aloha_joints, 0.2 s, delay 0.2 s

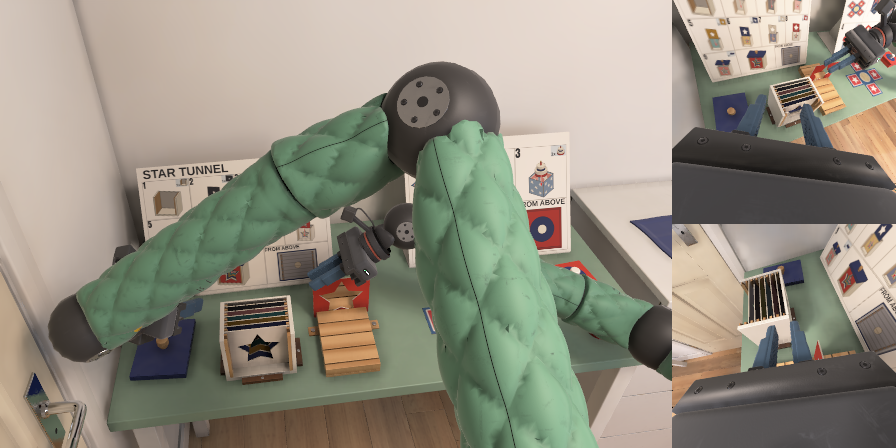R joints 66 9 -62 81 -95 55 -27, 855 291 963, 7 84 -54, 100 -10 -1, 18. L joints 127 -5 124 110 -75 -90 45, 747 536 1068, 67 -48 -56, -58 -81 0, 48. Torso joints 605. Base. Camera 68 445 1719, 77 -19 -61, -24 -97 0
[2.223, -0.093, 2.160, 1.928, -1.302, -1.572, 0.790, 0.44, 1.146, 0.151, -1.076, 1.411, -1.663, 0.963, -0.472, 0.17, 0.605, 0.000, 0.000, 0.000]

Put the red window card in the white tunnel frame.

[2.223, -0.092, 2.160, 1.927, -1.302, -1.572, 0.790, 0.44, 1.124, 0.213, -1.043, 1.366, -1.587, 0.992, -0.608, 0.17, 0.605, 0.000, 0.000, 0.000]
